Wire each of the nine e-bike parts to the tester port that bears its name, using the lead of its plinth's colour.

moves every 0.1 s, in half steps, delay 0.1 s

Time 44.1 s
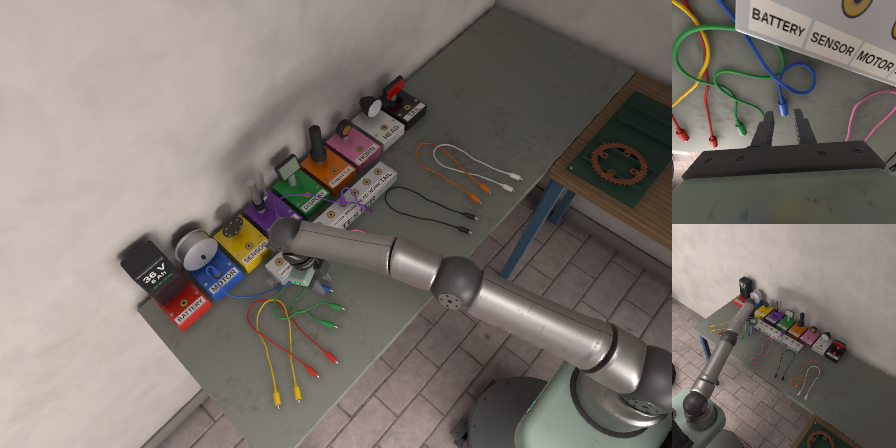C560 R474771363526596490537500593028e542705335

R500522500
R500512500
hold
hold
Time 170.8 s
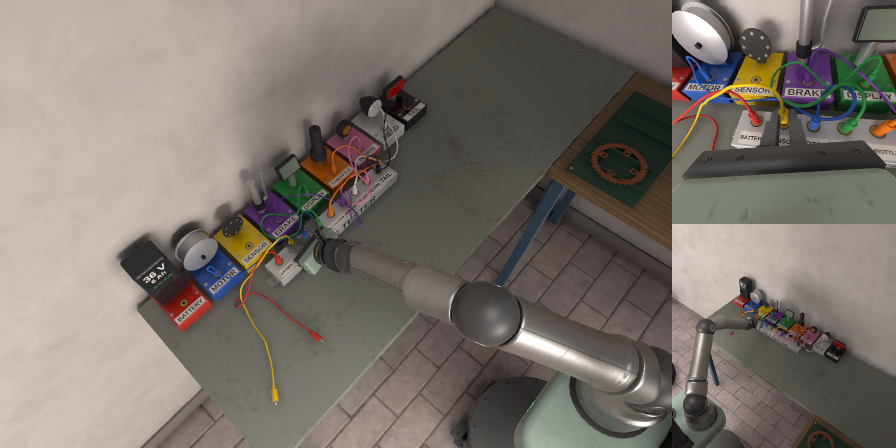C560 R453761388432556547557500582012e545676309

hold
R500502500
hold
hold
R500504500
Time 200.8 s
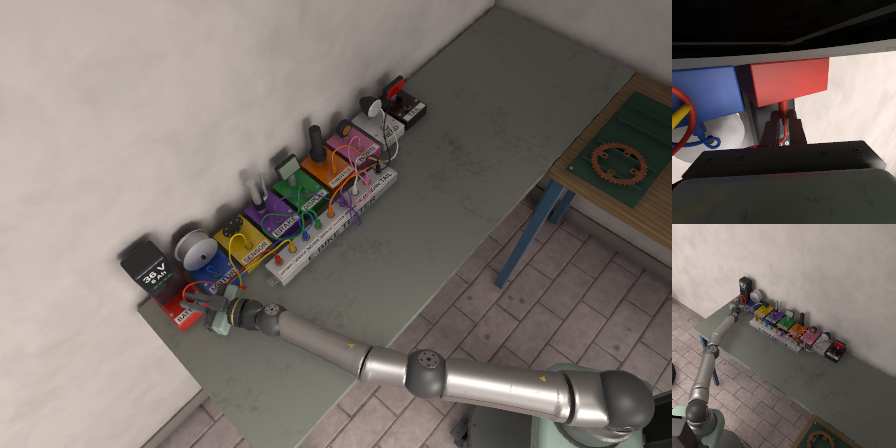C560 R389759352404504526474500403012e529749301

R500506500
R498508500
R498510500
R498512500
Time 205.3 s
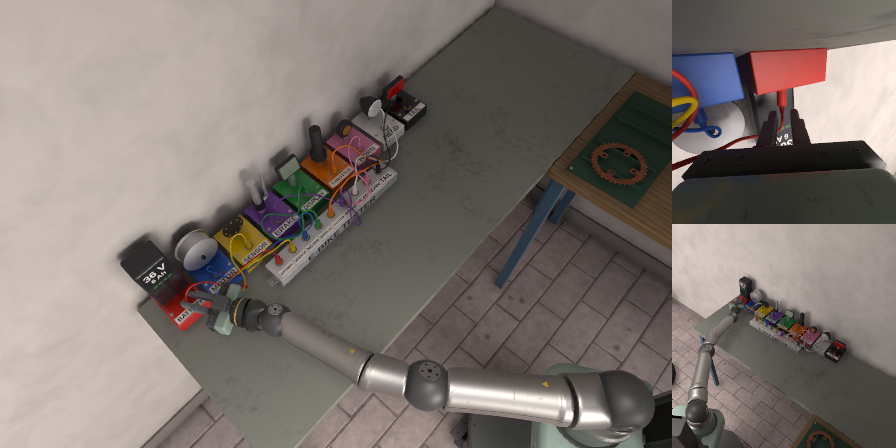C560 R391756351403503526474500403018e528746296

hold
R498500500500500500489
R492500503
R486502504
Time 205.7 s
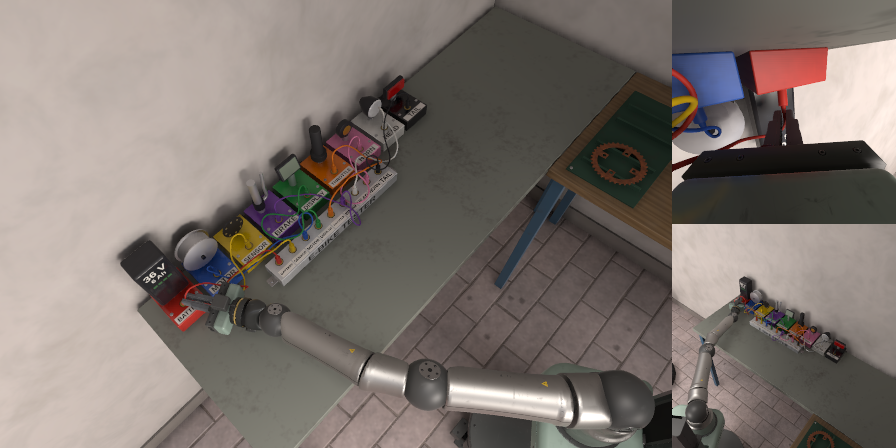C560 R390756351403502526474500403005e528746297

R485504506
R488502503500500500497
R492504503
R494504501500500500505
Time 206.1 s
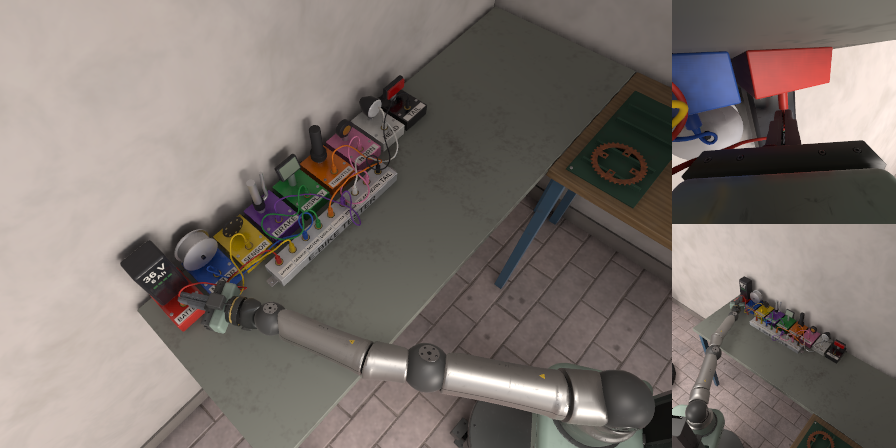C560 R388756352404502526474500404002e529750306

R498508500500500498500
R500512500
R500520500
R500524500498500496500
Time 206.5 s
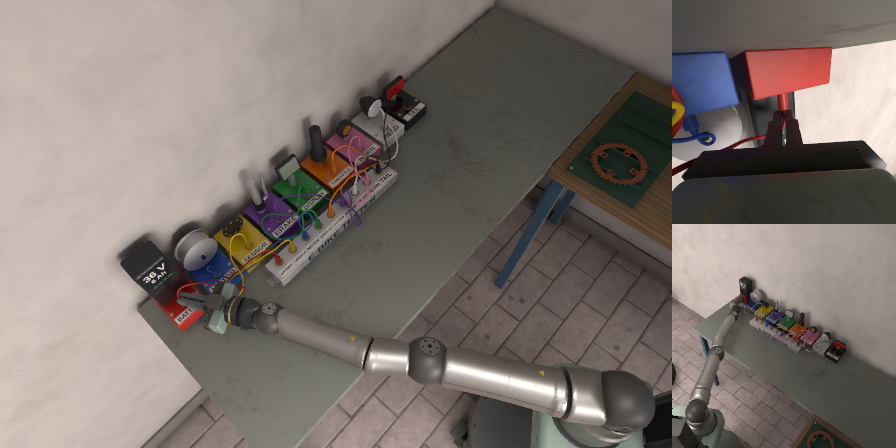C560 R387757352404503526474500404005e530752310

hold
R498516500500500498500
R498508500
R500502500500500498500
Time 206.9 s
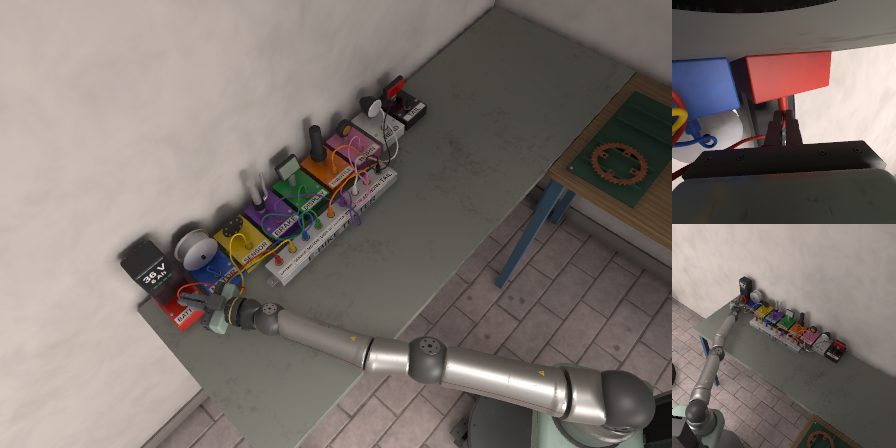C560 R387757352403502526474500403005e530753311

R502496500500500500500
R504492500
R504492500
hold
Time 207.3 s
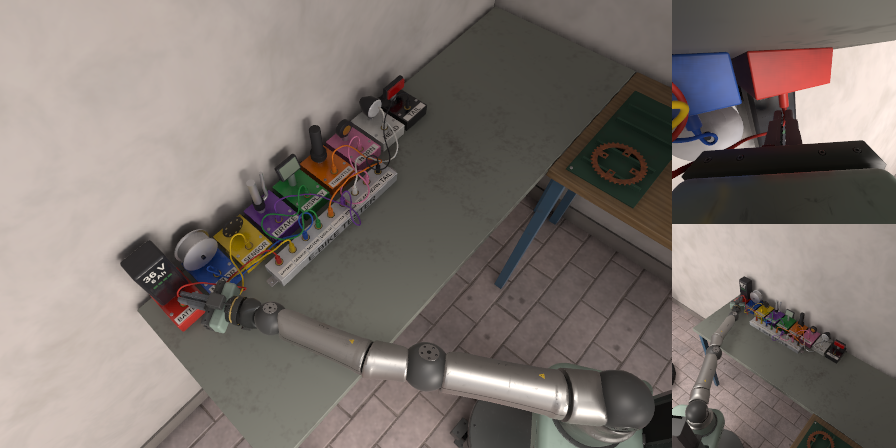C560 R388756353403502526474500403004e529751307

hold
R506498499500500500540
R513496492500500500540
R510496479500494500540
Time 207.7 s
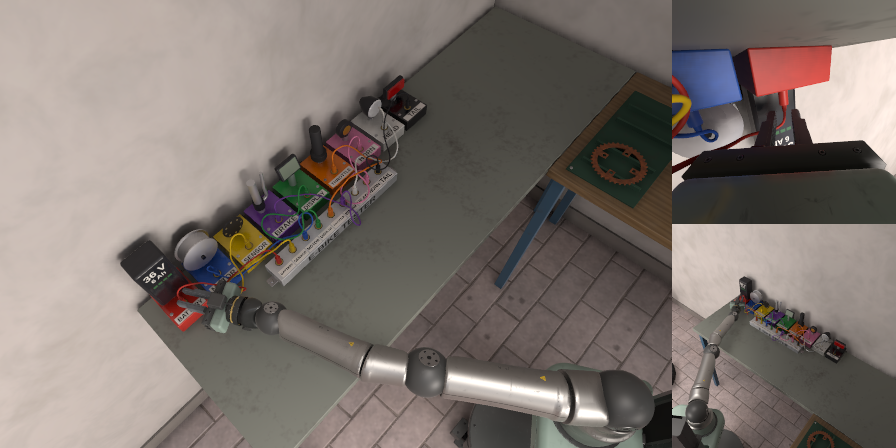C560 R389756352403503526474500403036e529749303

R500500470500486500540
R497502458500478500540
R496502446500472500526
R496502450500476500500
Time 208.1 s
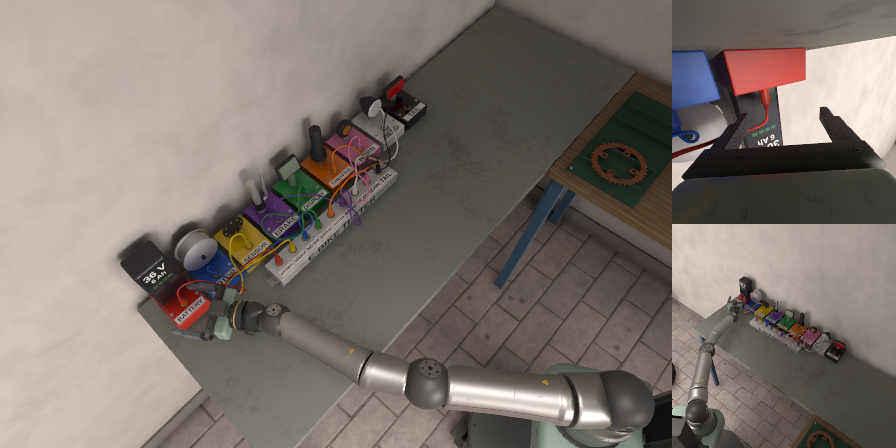C560 R389756344401502513487500401110e528745297

R495502462500482500500
R489504479500488500500
R486506498
R488510503500500498500
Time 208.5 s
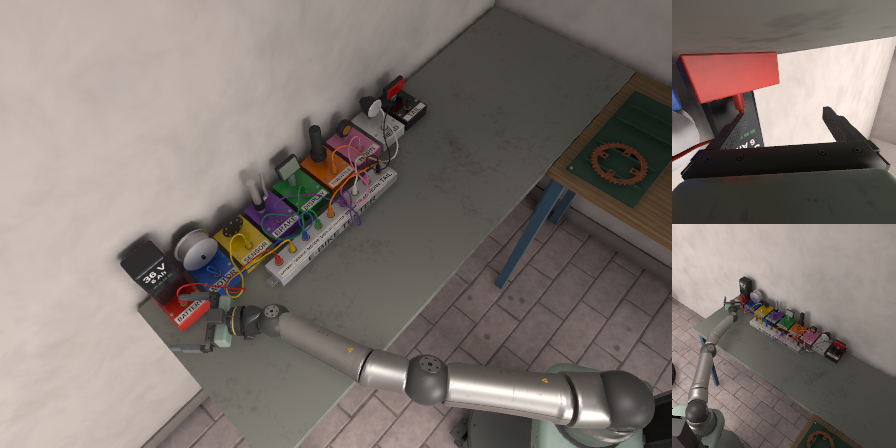C560 R387757337400503502498500400110e529746299

R496514500
R498530500500500496500
R498546502497500494500
R497552504
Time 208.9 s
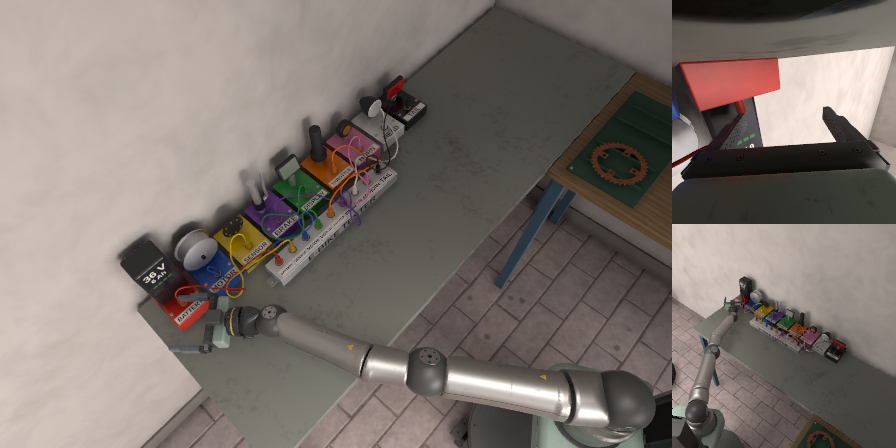C560 R386759337400503502498502400110e529749304

R497554504495500493500
R498554504
hold
R496552502
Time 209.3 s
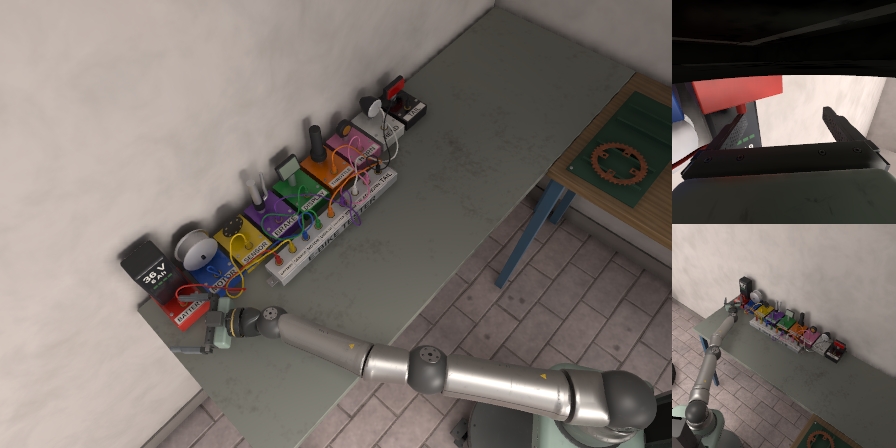C560 R386759337400502503498506400110e529751305

R498546502
R498524502483498492500
R500502502483498496500
R500498500
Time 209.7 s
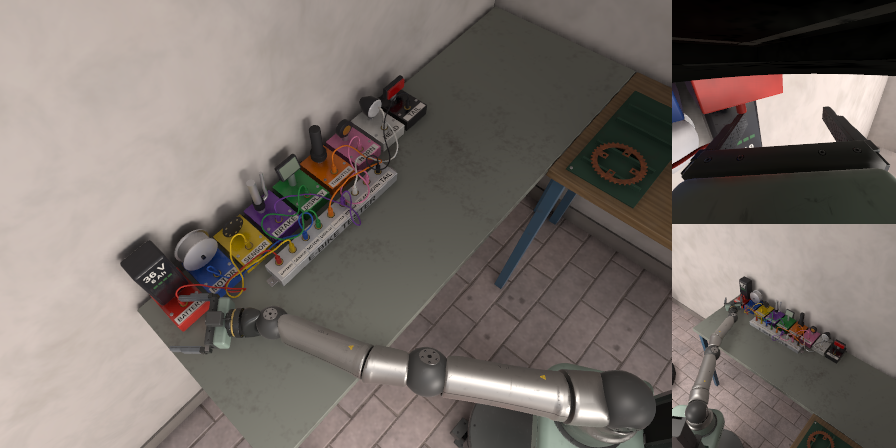C560 R386759337400502503497505400109e529751304

hold
hold
hold
R518494500497502494500
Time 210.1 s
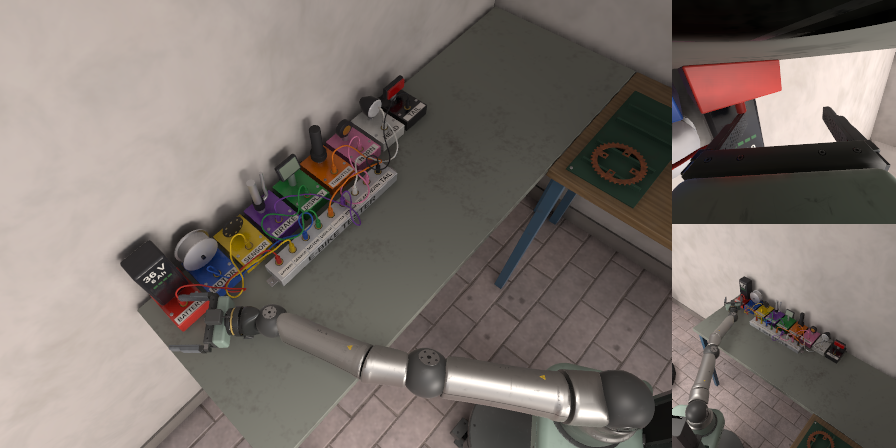C560 R386758337400503502498501400110e529749303

R536482500499506490500
R557462491499508488500
R575452491498512484500
R585442484498514482500
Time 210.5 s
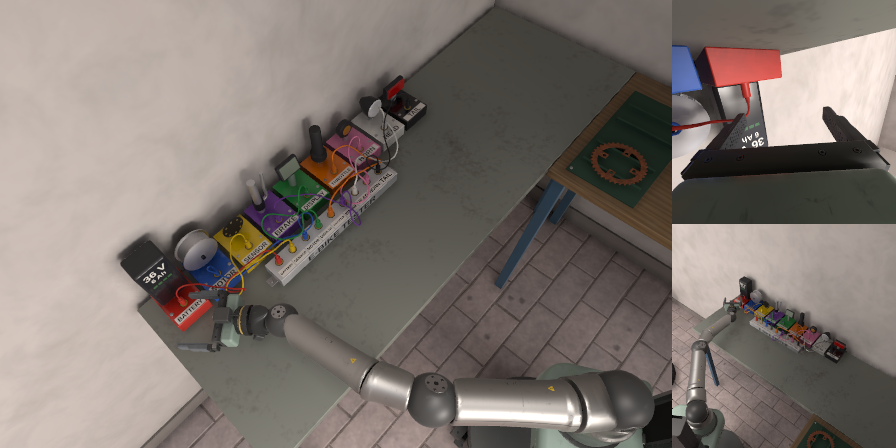C560 R396753337401511507493500400110e529736288

R587440484498514484500
R587440484498512484500
R584440480498510484500
R572444481499508488500
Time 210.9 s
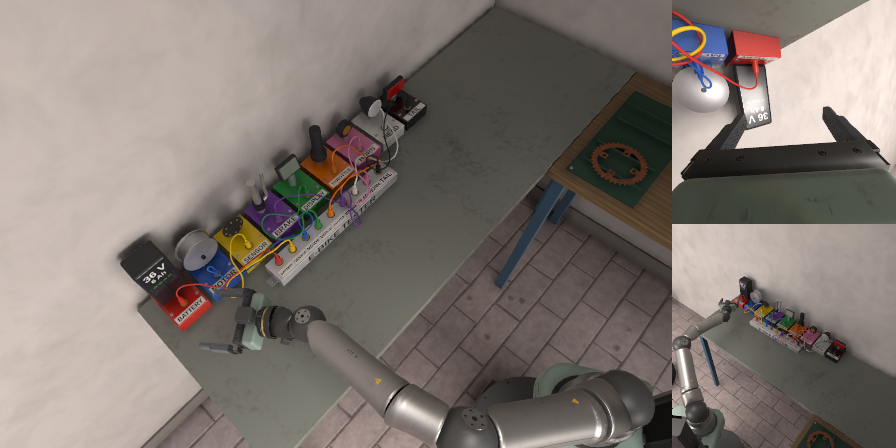C560 R415740333404523516484500401110e538713269

R556454483499506490500
R543466489499504492500
R531474490500502496500
R517488494500502498500
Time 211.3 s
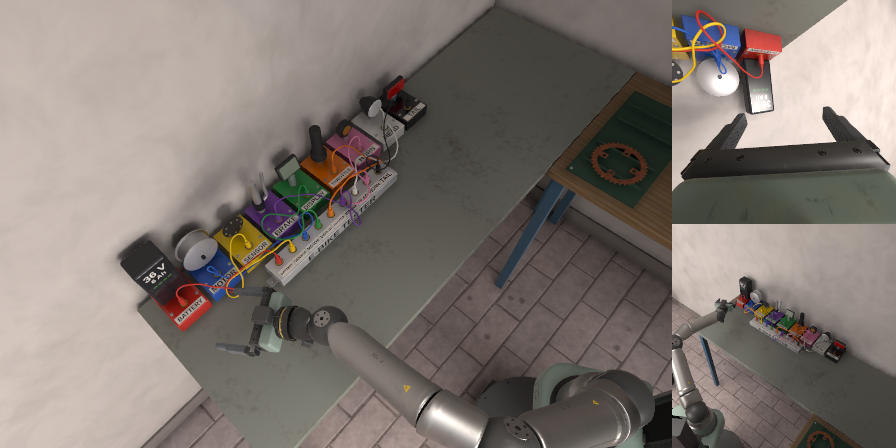C560 R427731330406529519480500402110e550697262

hold
hold
hold
hold
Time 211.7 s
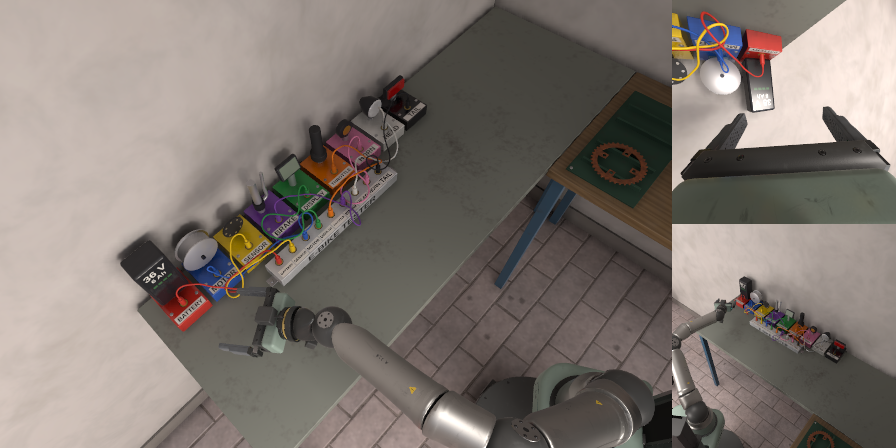C560 R428730329406530520480500402110e552695261

hold
hold
hold
hold
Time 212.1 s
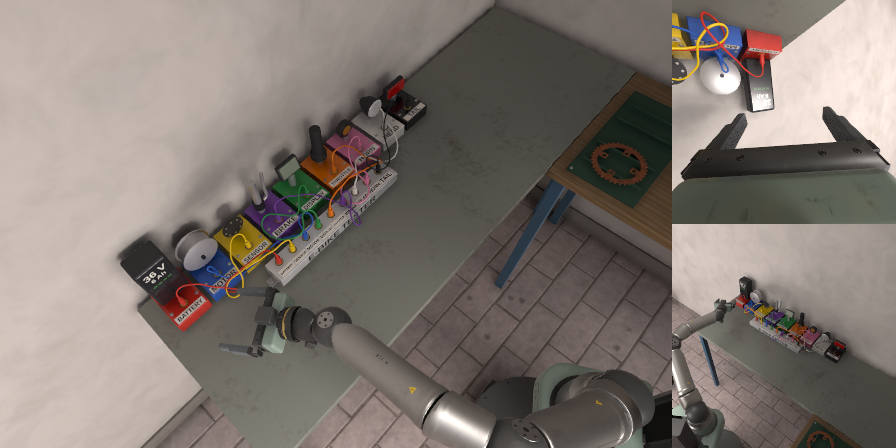C560 R428730329406529520480500402110e552695261

hold
hold
hold
hold
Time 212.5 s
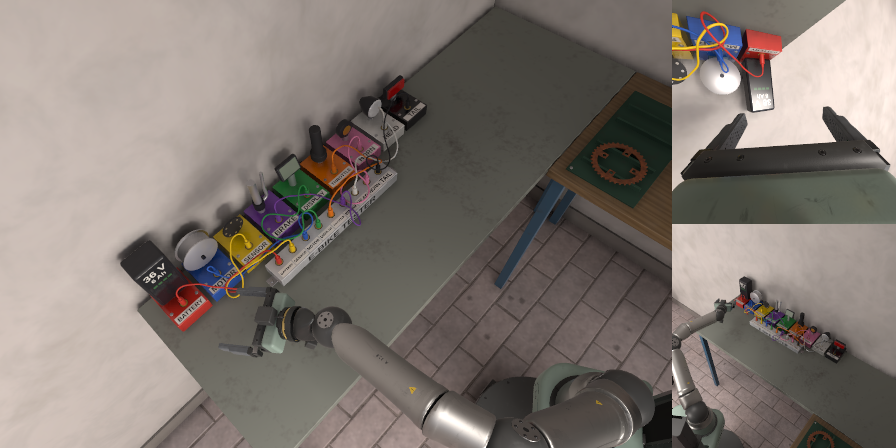C560 R428730329406529520480500402110e552695261

done
